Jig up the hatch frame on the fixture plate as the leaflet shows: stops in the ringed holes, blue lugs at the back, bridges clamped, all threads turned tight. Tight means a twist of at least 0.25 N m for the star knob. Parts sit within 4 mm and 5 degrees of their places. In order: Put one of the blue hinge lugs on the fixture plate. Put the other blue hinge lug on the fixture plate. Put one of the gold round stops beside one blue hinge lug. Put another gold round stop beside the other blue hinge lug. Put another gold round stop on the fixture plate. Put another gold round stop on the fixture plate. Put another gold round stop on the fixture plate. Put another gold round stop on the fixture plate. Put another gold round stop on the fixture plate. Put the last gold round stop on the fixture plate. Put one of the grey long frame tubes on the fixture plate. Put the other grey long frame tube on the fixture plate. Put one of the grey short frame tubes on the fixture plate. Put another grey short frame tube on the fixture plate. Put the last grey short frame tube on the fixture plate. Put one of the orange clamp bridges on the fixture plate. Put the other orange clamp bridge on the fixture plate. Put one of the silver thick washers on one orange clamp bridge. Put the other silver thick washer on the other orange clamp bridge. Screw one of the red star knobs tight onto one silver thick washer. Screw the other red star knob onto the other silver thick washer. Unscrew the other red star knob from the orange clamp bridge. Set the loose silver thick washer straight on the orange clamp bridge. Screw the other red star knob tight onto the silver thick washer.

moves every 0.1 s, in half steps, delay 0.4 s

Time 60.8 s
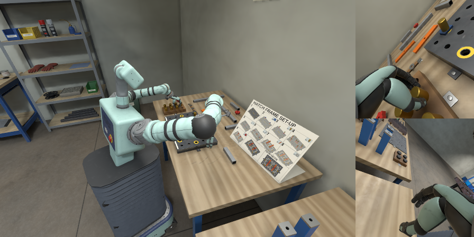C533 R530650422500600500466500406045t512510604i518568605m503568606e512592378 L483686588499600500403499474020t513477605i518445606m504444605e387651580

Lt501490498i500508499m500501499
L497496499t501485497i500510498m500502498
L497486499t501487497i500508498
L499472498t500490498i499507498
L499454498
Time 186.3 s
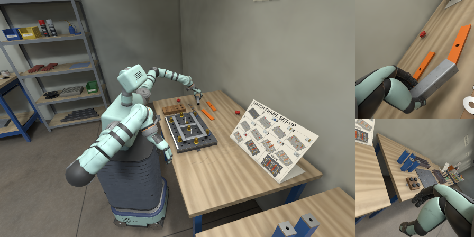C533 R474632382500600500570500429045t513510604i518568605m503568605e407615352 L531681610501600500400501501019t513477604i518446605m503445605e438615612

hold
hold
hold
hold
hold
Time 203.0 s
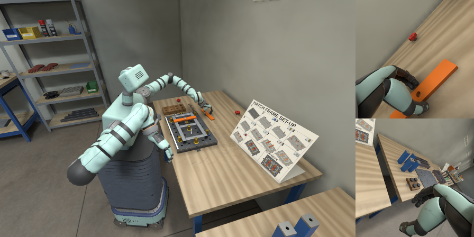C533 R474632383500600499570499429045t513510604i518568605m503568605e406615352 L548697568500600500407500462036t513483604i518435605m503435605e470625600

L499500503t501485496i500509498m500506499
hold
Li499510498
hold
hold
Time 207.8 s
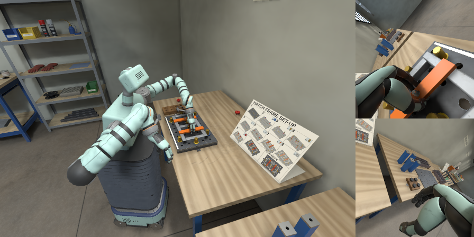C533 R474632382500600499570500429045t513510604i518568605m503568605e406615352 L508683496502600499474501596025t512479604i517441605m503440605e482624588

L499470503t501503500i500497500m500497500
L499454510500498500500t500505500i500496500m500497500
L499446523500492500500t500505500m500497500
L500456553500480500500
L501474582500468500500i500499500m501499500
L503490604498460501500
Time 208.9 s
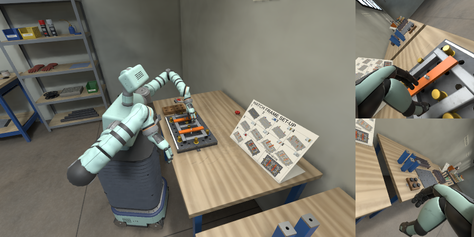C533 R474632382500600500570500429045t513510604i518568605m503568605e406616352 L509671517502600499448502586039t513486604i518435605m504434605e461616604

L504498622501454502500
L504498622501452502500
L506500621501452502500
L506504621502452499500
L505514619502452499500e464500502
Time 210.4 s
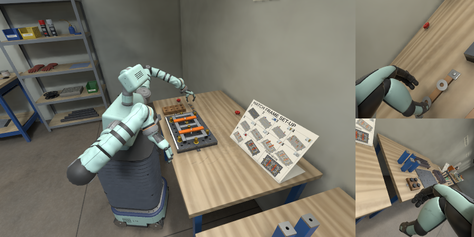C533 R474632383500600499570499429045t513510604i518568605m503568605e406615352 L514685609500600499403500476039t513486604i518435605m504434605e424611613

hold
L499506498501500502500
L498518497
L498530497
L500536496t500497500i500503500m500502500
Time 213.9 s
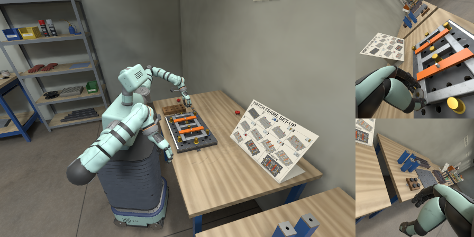C533 R474632383500600499570499429045t513510604i518568605m503568605e406615352 L502669550500600501444499583020t512478604i518447605m503445605e433612612

L493516479499512498500
L495508491500504500500
hold
hold
hold
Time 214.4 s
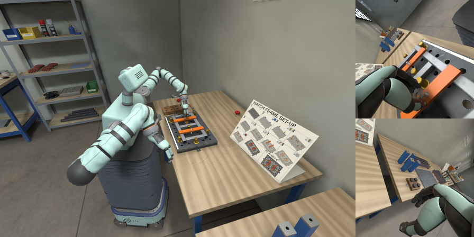C533 R474632382500600499570499429045t513510604i518568605m503568605e406615352 L499676533500600500474500597020t512478604i518447605m503445605e448615609

L496502500500500496500
L493508499501500493500
L496508500t502489497
L498508501
L498510501e507498496
L498512501
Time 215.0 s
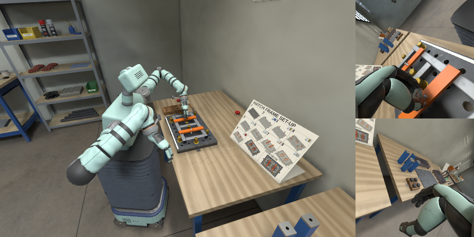C533 R474632383500600499570500429045t513510604i518568605m503568605e406615352 L498677533502600500474500597020t512478604i518447605m503445605e448615609

L497508499t499493498i499501500m501508497
Lt499495499i500501500m500502499
Lt499495499i500501500
Lt499494499
Lt499493498i500501500
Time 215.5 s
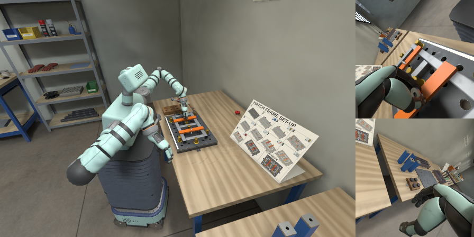C533 R474632383500600499570499429045t513510604i518568605m503568605e406615352 L498681533503600500474500597011t515474603i518453603m503448604e449615609

Lt499492498i500502500m500501500
Lm500502500
Lt499492498
Lt499491498i500502499
hold
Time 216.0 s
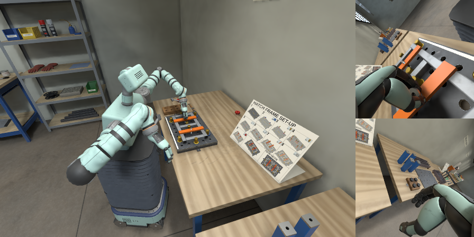C533 R474632383500600499570499429045t513510604i518568605m503568605e406615352 L498681533503600500474500597010t514474604i518454603m503449604e449615609

hold
hold
hold
hold
hold
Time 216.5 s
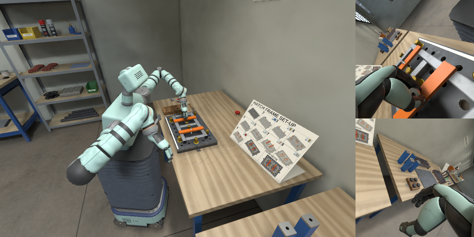C533 R474632383500600499570499429045t513510604i518568605m503568605e406615352 L498681533503600500474500597008t514474604i518454603m503451604e449615609

hold
hold
hold
hold
hold
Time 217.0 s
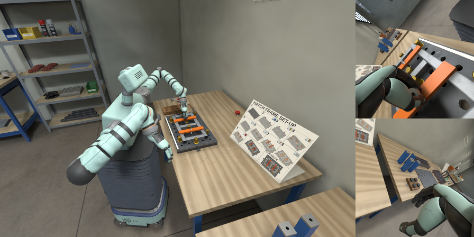C533 R474632383500600499570499429045t513510604i518568605m503568605e406615352 L498681533503600500474500597008t514474604i518454603m503451604e449615609

hold
hold
hold
hold
hold
hold
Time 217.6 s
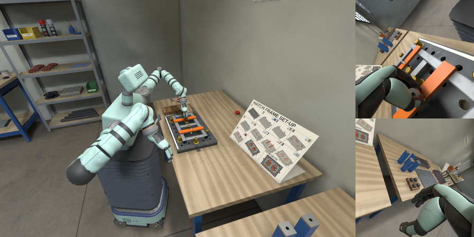C533 R474632383500600499570499429045t513510604i518568605m503568605e406615352 L498681533503600501474500597008t514474604i518454603m503451604e449615609

hold
hold
hold
hold
hold
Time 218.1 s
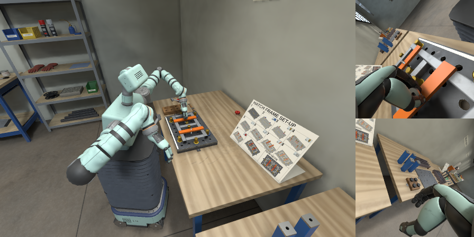C533 R474632383500600499570499429045t513510604i518568605m503568605e406615352 L498681533503600501474500597008t514474604i518454603m503451604e449615609

hold
hold
hold
hold
hold
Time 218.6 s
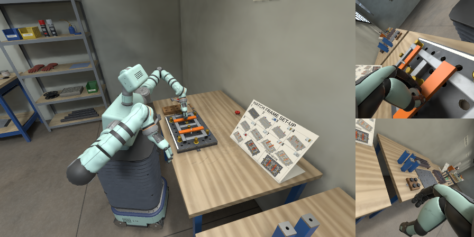C533 R474632383500600499570499429045t513510604i518568605m503568605e406615352 L498681533503600501474500597008t514474604i518454603m503451604e449615609

hold
Lt500494498i500502500
Lt500499500i500501500
Lt500501500i500499500m500499500
L500498500t500501500i500498500m500498500
L500486500t500502500i500496500m500497500
L500470500t499499500i500499500m500499500
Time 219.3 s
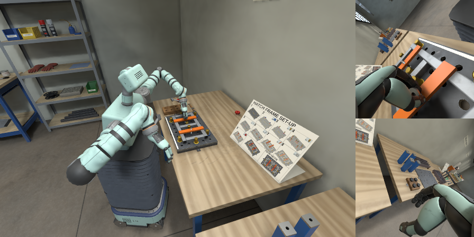C533 R474632383500600499570499429045t513510604i518568605m503568605e406615352 L498681533503600500474500597008t514474604i518454604m503451604e449615609

L498448501t499503500i500495500m500496500
L498432505500496500500t499509500i500488501m500489501
L503440521500484500500t499511500i500485502m500487501
L511462544500470500500i500487501m500489501
L522492572500450500500t499505500i500493501
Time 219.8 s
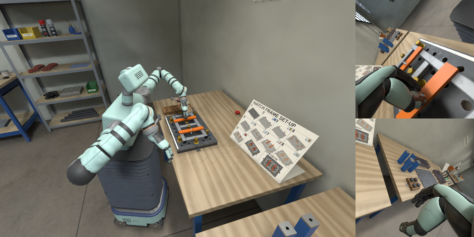C533 R474632383500600499570499429045t513510604i518568605m503568605e406615352 L498677533503600501474500597013t514476604i518452603m503449604e447614609

L531516595499432503500
L532530609499424503500
L532534610500422500500i500499500
L533534612500420500500
L533532612500420500500e483504503
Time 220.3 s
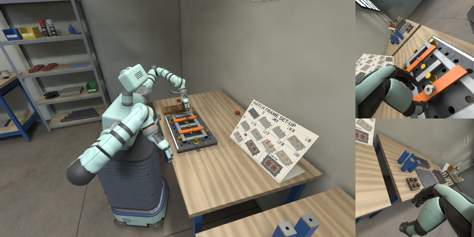C533 R474632382500600499570500429045t513510604i518568605m503568605e406615352 L502668545502600501446500584038t513486604i518435605m503435605e434612612

L533532612500420500500
L533534608502422499500
L529536596502432499500
L523534577502444499500
L513526548502464499500
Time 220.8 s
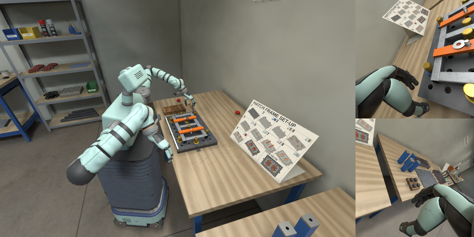C533 R474632383500600499570499429045t513510604i518568605m503568605e406615352 L512677575500600500403500525040t513487604i518434605m503434605e426612613

L506518522502484499500
L499508507502494499500
hold
hold
hold
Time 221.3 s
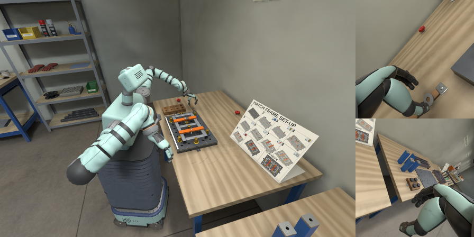C533 R474632383500600499570499429045t513510604i518568605m503568605e406615352 L518686596500600499403499475040t513487604i518434605m503434605e431613613

L499508498
L499518498
L497528499
L497536499t500497500i500503500m500502500
L499532498t500495500i500505500m500505500
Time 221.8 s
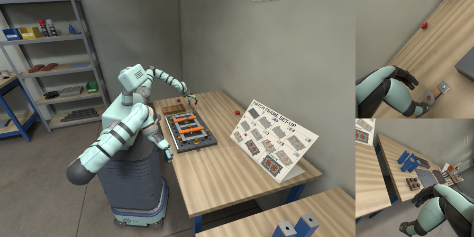C533 R474632383500600499570499429045t513510604i518568605m503568605e406615352 L518687596500600500404500474040t513487604i518434605m503434605e432613613

L497522499t500495500i500505500
L497508499t500496500i500505500m500505500
Lt500496500i500505500m500505500
Lt500496500i500505500
Lt500496500i500505500m500505500
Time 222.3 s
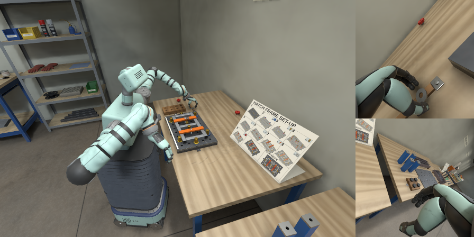C533 R474632383500600499570499429045t513510604i518568605m503568605e406615352 L518696596500600500404500474034t513484604i518437605m503437605e435615613

Lt500496500i500505500m500505500
Lt500501500i500501500
Lt500498500i500502500m501500500
Lt500493499i500504499m500500499
L498496501t501488497i500506498m500501499
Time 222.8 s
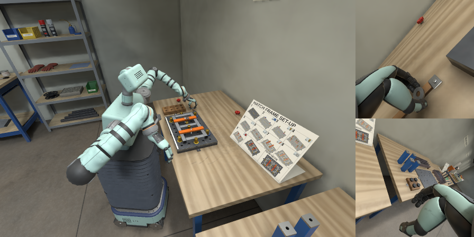C533 R474632383500600499570499429045t513510604i518568605m503568605e406615352 L518697596500600500404500474023t513480605i518444606m503444605e436615613

L499486498m500502499
L498470497500504500500i499507498m500505499
L495452482500510500500
L494438464500518500500
L493434442500530500500t501490498
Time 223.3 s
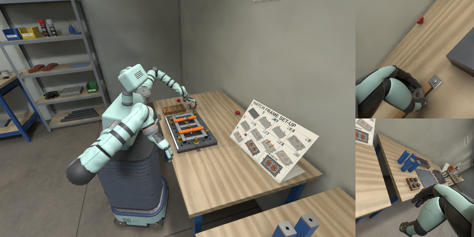C533 R474632383500600499570499429045t513510604i518568605m503568605e406615352 L518696596500600500404500474020t513478604i518446605m503444605e435615613

L492434424500538500500i500507498
L490434418500542500500
L491436415500546500500t500489497
L489446412498546501500
L489456407498544501500
